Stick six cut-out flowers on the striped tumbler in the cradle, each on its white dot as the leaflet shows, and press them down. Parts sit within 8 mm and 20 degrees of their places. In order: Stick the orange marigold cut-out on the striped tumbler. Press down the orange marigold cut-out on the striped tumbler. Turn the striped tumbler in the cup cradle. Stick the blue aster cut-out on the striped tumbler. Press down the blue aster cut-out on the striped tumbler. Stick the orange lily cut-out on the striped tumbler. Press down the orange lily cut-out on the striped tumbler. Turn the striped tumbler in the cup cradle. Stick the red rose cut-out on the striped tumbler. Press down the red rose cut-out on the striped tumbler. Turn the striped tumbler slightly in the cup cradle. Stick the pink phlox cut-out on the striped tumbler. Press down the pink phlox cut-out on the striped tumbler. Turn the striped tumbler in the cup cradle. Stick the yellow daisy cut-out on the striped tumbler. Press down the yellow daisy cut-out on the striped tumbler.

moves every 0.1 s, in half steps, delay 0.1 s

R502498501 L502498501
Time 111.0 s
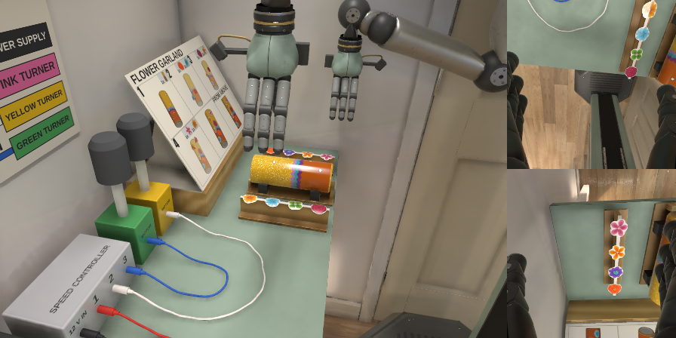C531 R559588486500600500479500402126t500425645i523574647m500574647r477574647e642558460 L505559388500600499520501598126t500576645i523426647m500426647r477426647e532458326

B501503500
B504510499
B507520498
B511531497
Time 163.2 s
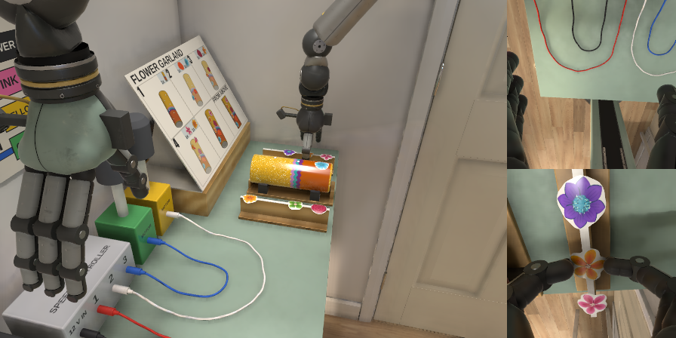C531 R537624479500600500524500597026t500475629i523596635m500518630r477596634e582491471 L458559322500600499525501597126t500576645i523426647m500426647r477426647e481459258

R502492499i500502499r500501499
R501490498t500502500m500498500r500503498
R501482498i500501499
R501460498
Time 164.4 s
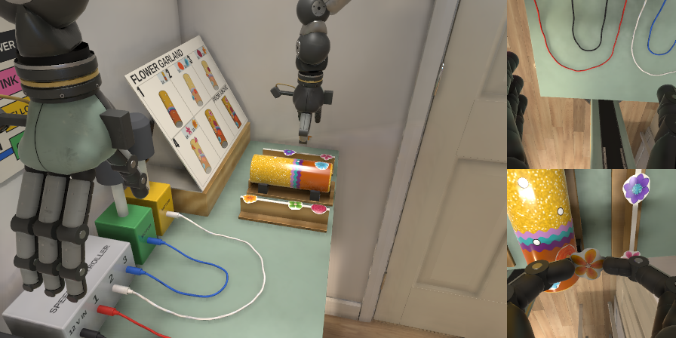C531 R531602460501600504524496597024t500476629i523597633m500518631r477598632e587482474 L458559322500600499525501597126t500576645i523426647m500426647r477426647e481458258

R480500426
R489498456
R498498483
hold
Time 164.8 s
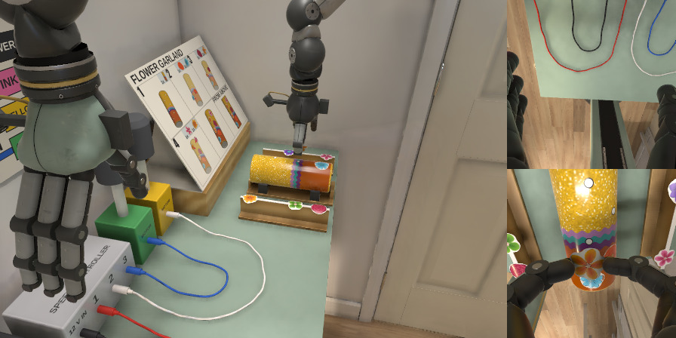C531 R527602448501600505525495597024t500476629i523597633m500517631r477598632e578484472 L458559322500600499525501597126t500576645i523426647m500426647r477426647e481459258

hold
R502514501498500499500
R500528500496500501500
R500534500493500502500
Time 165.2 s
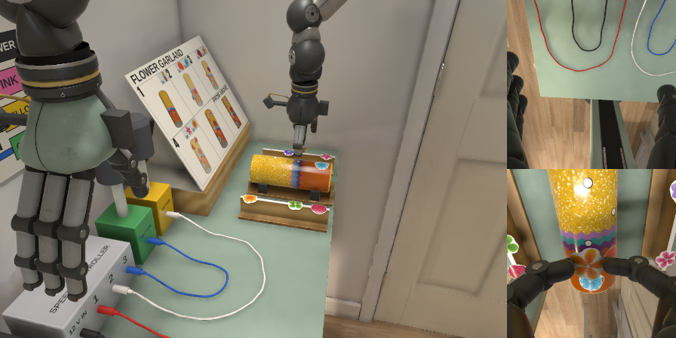C531 R527605449501600504525496597024t500476629i523597633m500517631r477598632e578484472 L458559322500600499525501597126t500576645i523426647m500426647r477426647e481459258

R501532502493500502500
R504526501
R502518499
R501510496
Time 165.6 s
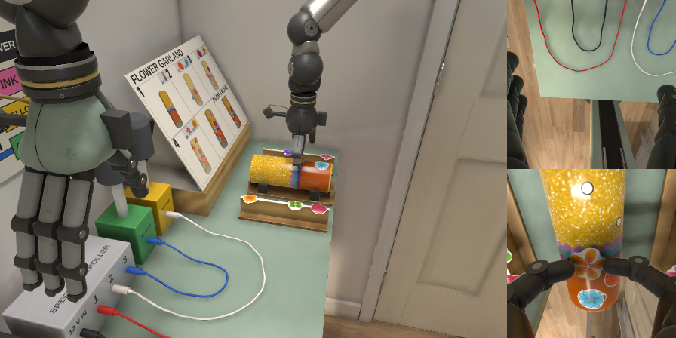C531 R527611449500600500524500597024t500476629i523597633m500517631r477598632e577487471 L458559322500600499525501597126t500576645i523426647m500426647r477426647e481459258

R501506496t500502499r500500501
Rt500501499i500502499m500500499r500501500
Rt500498500i500504497m500505500r500502498
Rt500497500i500504496m500508500r500503497
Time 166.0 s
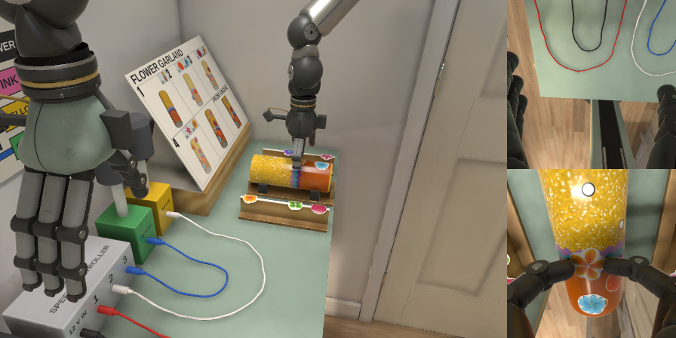C531 R527613449500600500524500597024t500476629i523599632m500518631r477600632e576488471 L458559322500600499525501597126t500576645i523426647m500426647r477426647e481459258

Rt500496500i500503497m500508500
hold
Ri500504496
Ri500504496
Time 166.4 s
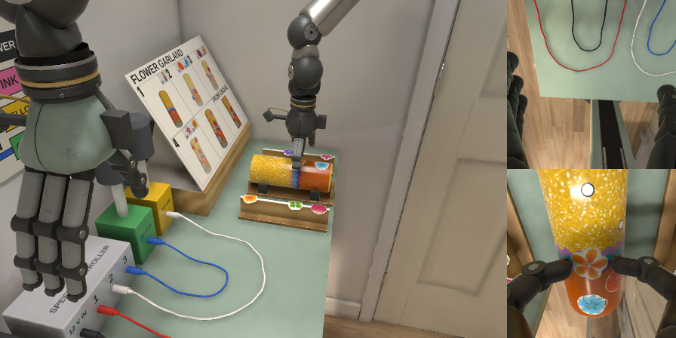C531 R527613449500600500524500597036t500473629i523599632m500526631r477599632e576488471 L458559322500600499525501597126t500576645i523426647m500426647r477426647e481459258

hold
R502496499t500498500m500502500
R502494499t500498500
R501490498m500502500
R501486496
R501488496
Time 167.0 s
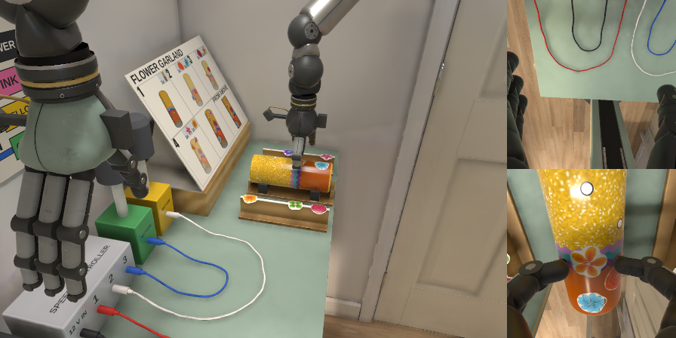C531 R527612449500600500525500597040t500471629i523600632m500528631r477599632e577488471 L458559322500600499525501597126t500576645i523426647m500426647r477426647e481459258

hold
hold
hold
R506496510513500497500
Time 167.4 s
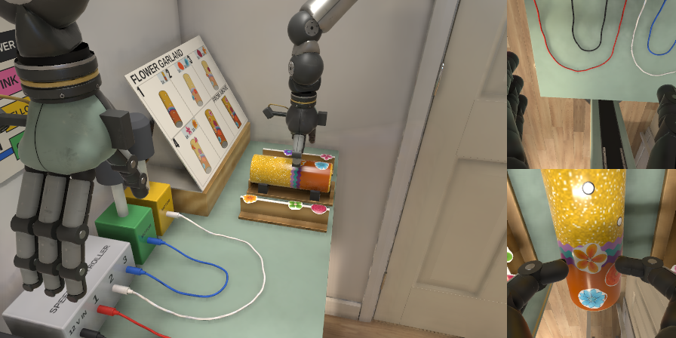C531 R527611449500600500524500597040t500470629i523600632m500528631r477599632e577487471 L458559322500600499525501597126t500576645i523426647m500426647r477426647e481459258

R508492523524500494500
R509490527529500493500
R509492527529500493500
R504498516518500496500
